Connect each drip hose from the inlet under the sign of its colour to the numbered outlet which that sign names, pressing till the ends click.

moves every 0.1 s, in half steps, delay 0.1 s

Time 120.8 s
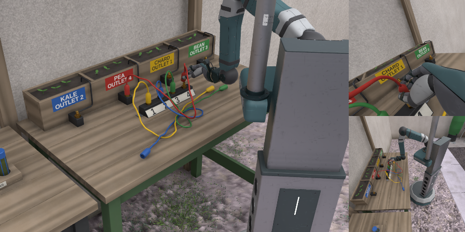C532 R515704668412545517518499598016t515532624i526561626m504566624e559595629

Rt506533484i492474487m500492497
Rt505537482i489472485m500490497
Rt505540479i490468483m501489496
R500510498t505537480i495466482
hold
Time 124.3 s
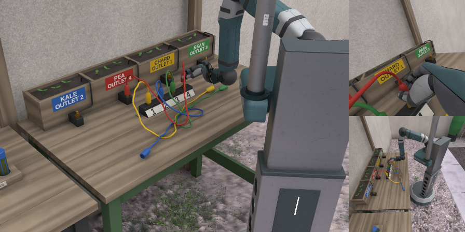C532 R514705670412544517519499598015t519533623i521564626m505563623e559597629

R502508498
R502498498
R503486497
R505484495
R510490494t503533484i498469485m501493497
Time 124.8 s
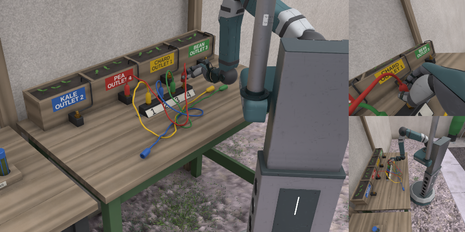C532 R515704669412545517519499598015t515533623i522563626m505564624e559595629

R509504496t504526489i498474488m501495498
R504512499
R500516500
R500514500t506528488i497474488m499493498
R500514500498500500500t506532485i496471485m499492497
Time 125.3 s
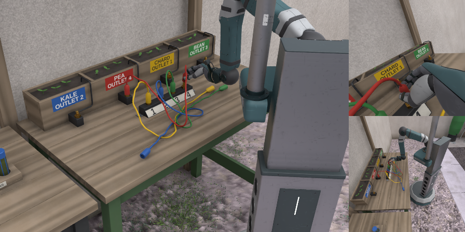C532 R516704669412544517519499598016t514533623i523562626m506566624e560596629

Rt506535482i497468483m499491497
Rt505537481i499467483m500491497
Rm500493498
hold
R500510498
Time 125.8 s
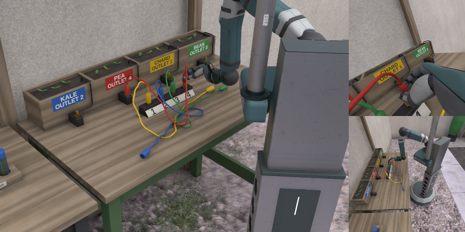C532 R516705669412544518519499598015t517533623i521563626m505564624e559596629

hold
R500506498
R500494498
R498486498
R490488500500498500500t504536482
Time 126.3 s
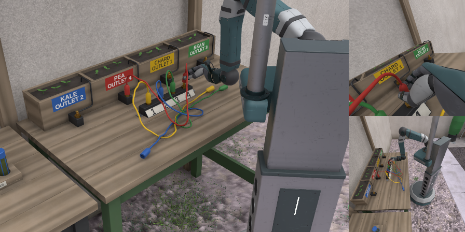C532 R516704669412545517519500598015t516533623i520563626m505564624e560596629

R487496501t504530487i500472487m500495499
R492508500t503526489i500474488m500496499
R496516499i500474489
R500516500i502475489
R502514498t504531486i503472488m501496499
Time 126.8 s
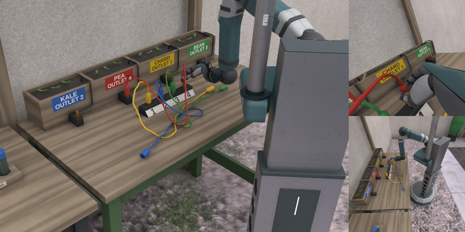C532 R514704669412544516518499598016t515532624i517563625m504564624e559596629

R500512500t502534483i499469485m501494498
Rt502538481i499466483m500493498
Ri500467483
Ri499466482
hold
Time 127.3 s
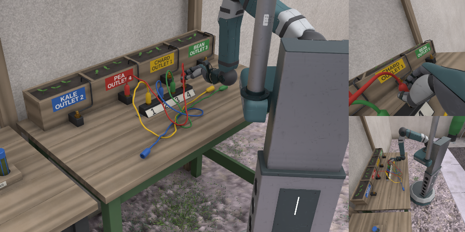C532 R514705669412544517518499598015t518533623i521563626m505563624e559597629

R500504498
R500492498
R501486496
R503488495500500500500t503536482i500468484
R504496493t503530487i500472487m500495498
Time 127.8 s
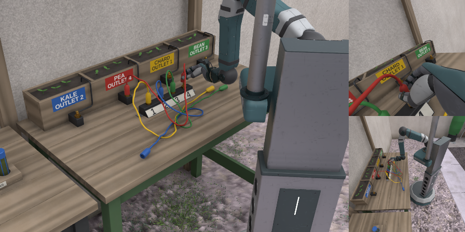C532 R514703668412545516518500598015t514533623i520563626m505564625e559595628

R503508497t504526490i500475489m500496499
R500514500t505526489
R500514500
R500512500
Rt506531486i504473488m501494498
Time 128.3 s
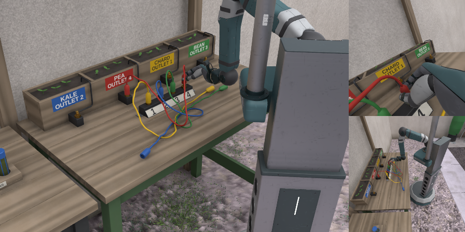C532 R515705668412545516518500598016t512532624i516563625m504565625e559596629

Rt507535483i504471486m501493497
Rt507538480i503468484m501492497
Rm500492497
R498504498t506533484i501471486m500494498
R497510495496500501500t505526489i500475489m499496499
